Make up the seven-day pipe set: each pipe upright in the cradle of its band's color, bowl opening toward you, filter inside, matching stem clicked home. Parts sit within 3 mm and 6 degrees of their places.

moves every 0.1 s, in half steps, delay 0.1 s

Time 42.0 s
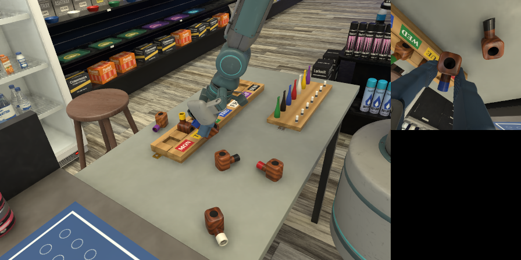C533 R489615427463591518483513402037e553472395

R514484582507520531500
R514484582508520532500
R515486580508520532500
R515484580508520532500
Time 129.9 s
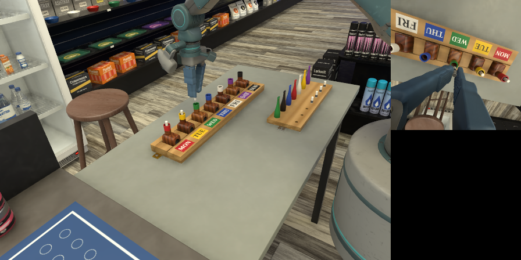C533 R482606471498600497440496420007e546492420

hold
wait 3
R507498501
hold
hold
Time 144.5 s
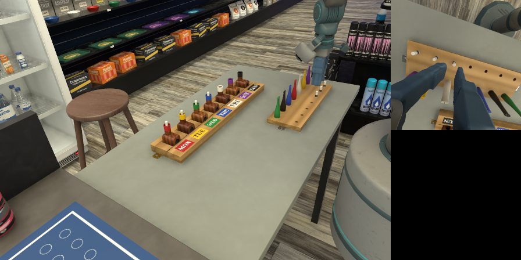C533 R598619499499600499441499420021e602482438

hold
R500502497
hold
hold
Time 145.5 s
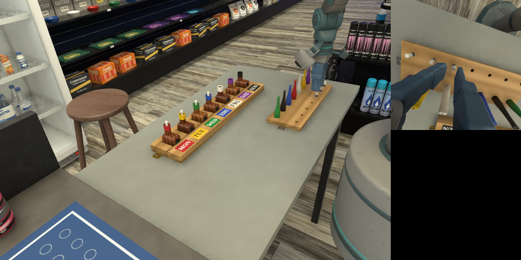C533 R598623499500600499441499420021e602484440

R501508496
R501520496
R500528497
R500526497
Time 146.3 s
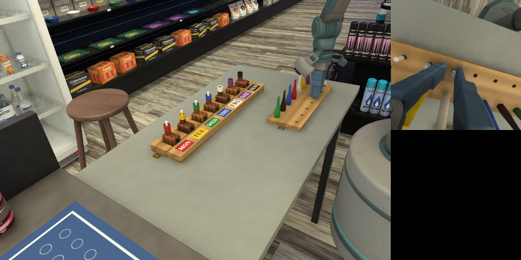C533 R598630499500600499441499420021e602488444

R500496497503500500479
hold
R500498497500500500500
R499498499
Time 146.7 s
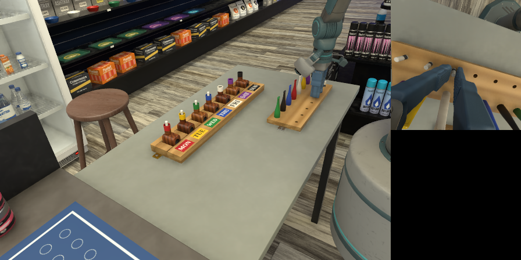C533 R598630499500600500441500420008e602488443

hold
hold
hold
R500484497
R500466497
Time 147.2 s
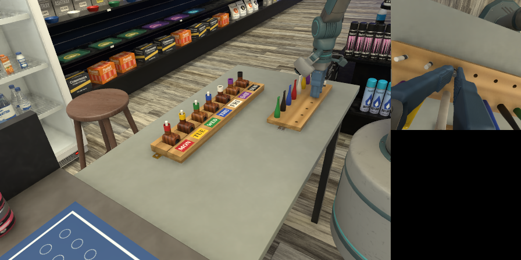C533 R598630499500600500441500420007e602488444

R497436497
R489414498
R472402498
R453406500
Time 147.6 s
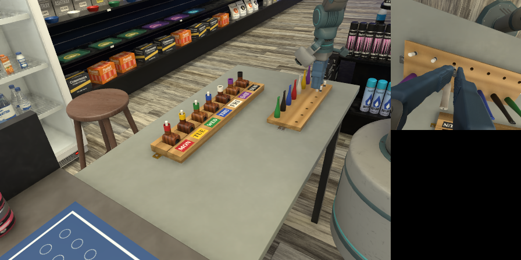C533 R597618499500600500441500420007e602481437

R431424501
R411446501499500501500
R397468502497500503500
R392484501
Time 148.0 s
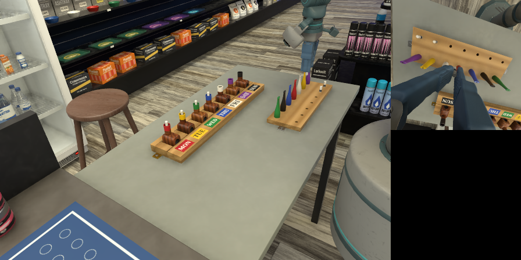C533 R583602499500600500441500420007e596475429

R392496501499500501500
R392498501
R391500502
R391500502500500503500
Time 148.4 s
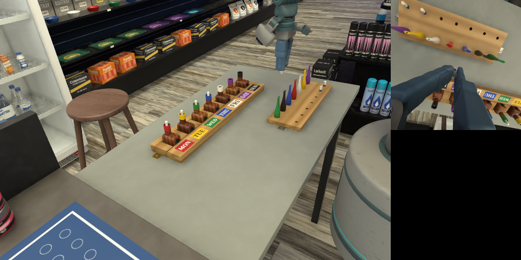C533 R560600500500600498440499420007e585478430

R392500501
R392500501499500504500
R391500499
R391500502
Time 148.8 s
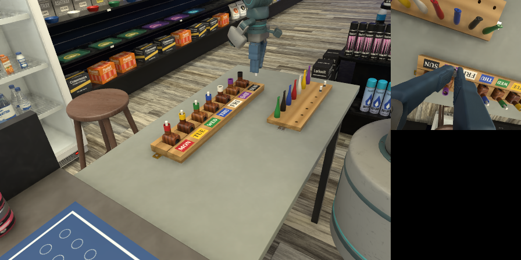C533 R537601501499600498440498420007e574483432

R395502501499500501500
R402506502
R419514501
R441520499
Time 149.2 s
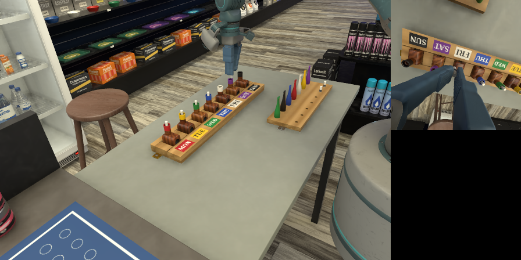C533 R515602502499600497440496420007e562492434

R467520500
R487516499
R499508499
hold
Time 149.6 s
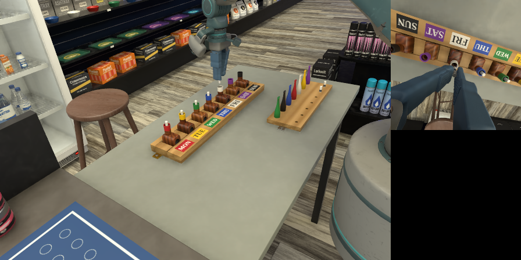C533 R506606502498600497440496420007e557498436

R501498499
R501498499
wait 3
R504498498
hold
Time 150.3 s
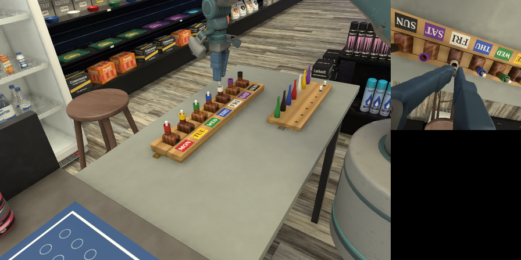C533 R506607502498600497440496420007e557499436

hold
hold
R501504496500500503500
R501512496
R503518497500500503500
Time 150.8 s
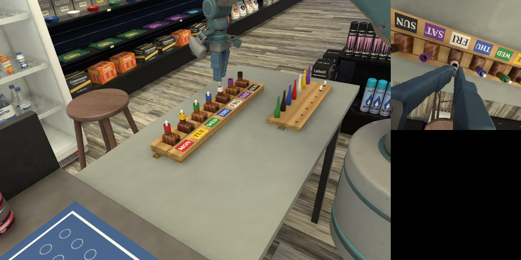C533 R506607502497600497440496420007e557498436

R501520499
R500518497
R500514497500500500510
R500506497500500500509
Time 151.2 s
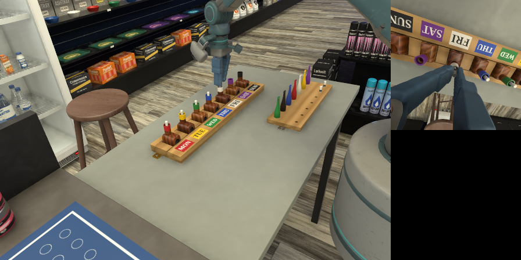C533 R506612502496600496440495420007e557500437

R500500497
hold
hold
hold
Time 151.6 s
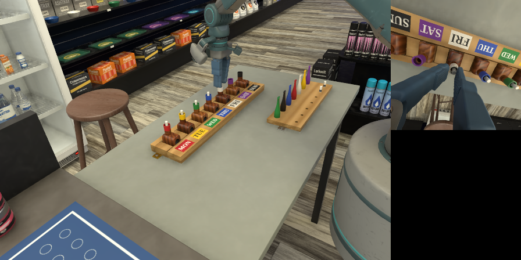C533 R506613502496600496440495420016e557501437

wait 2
R500484497
R506470497501500501505
R532460498
R565462501501500499500
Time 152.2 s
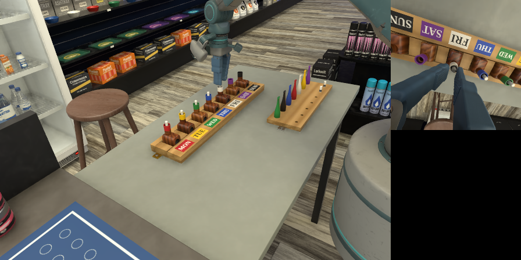C533 R507610502496600497440495420017e557499436

R591476506
R605490508
R612498509
R612496506501500499500
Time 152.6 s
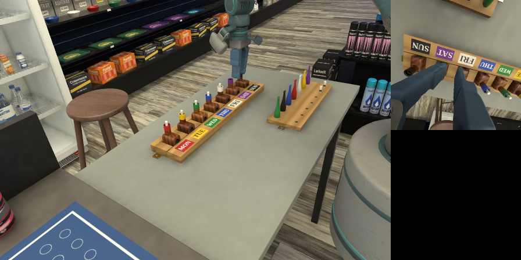C533 R526606503496600497440496420021e567490435

R612496506503500497500
R611496505
R609498506500500497500
R611496508
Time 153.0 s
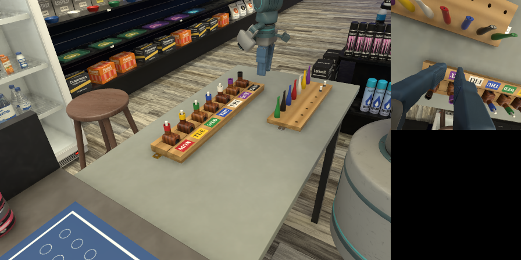C533 R550606505497600498440497420021e579484435

R611496508501500496500
R609496506
R608496505
R611498505
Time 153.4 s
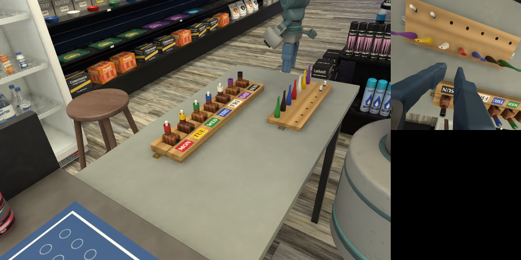C533 R574605507498600499440498420021e590481436

R609502506503500497500
R605510505
R592532504
R575554505500500497500
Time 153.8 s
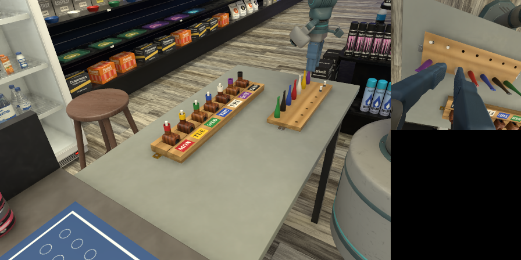C533 R597607509499600500441499420021e601480436

R548564501
R523558499
R508540497
R503524497
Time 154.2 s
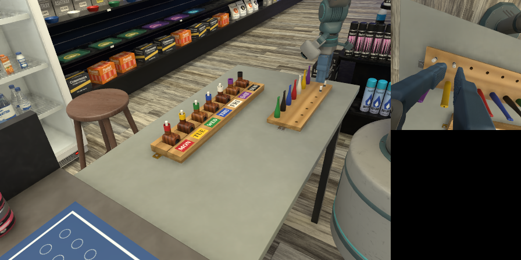C533 R605621509499600499441499420021e607487443

R500510497
hold
hold
hold
hold
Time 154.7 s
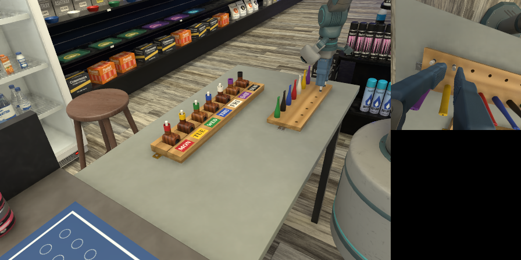C533 R606623509500600500441499420021e607489444

hold
R497496497
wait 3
R501508496
R501520496
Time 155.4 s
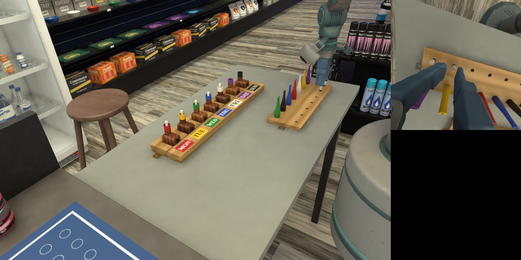C533 R605623509500600500441499420021e607489444

R500526497
R500524497
R500518497
R501508499
